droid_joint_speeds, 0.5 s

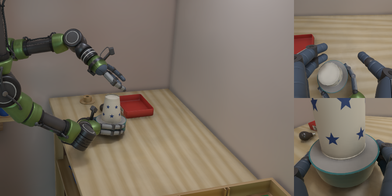R joints -4 -5 60 96 -63 -25, 506 -42 42, 86 44 -24, 46 -89 0, 112, tips 0 -63 145, 12 66 147, -12 66 147. L joints -29 -3 106 38 -55 76, 541 -73 219, 73 -22 -65, -28 -96 0, 59, tips 0 38 145, 12 -38 146, -12 -38 147. Torso joints 738. Base. Camera -68 -1469 835, 42 81 -40, 90 -44 6

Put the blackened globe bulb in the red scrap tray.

[-0.21, 0.10, -0.22, -0.14, -0.28, -0.13, 0.23, 0.000, 0.000, 0.000, 0.000, 0.000, 0.000, 0.000, 0.000, 0.000, 0.07, -0.07, 0.08, 0.03, 0.00, -0.07, 0.57, 0.000, 0.009, 0.000, 0.000, -0.005, 0.000, 0.000, -0.003, 0.000, 0.000, 0.000, 0.000, 0.000]
